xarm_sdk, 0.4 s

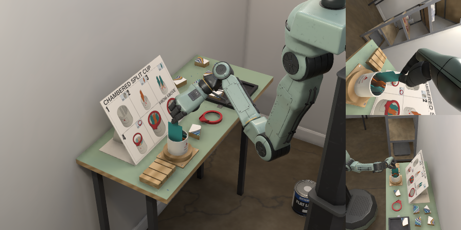R 573 54 193, 53 21 -82, -13 98 17, 0, tips 19 49 148, 22 65 150, 8 54 75, -14 52 68. Camera -569 1154 1390, 58 -55 -60, -70 -71 -2
arm.set_servo_cartesian([573.3, 54.4, 192.9, 168.1, 33.1, -179.2])
arm.set_gripper_position(0)
arm.move_thumb(19.4, 49.4, 148.3)
arm.move_index(22.0, 65.1, 150.0)
arm.move_middle(8.3, 53.9, 75.3)
arm.move_ring(-13.5, 52.0, 67.6)

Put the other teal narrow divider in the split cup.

arm.set_servo_cartesian([573.3, 54.7, 151.5, 168.1, 33.1, -179.2])
arm.move_thumb(21.3, 64.2, 143.1)
arm.move_index(23.9, 51.1, 144.7)
arm.move_middle(8.3, 53.9, 75.1)
arm.move_ring(-13.5, 52.1, 67.6)
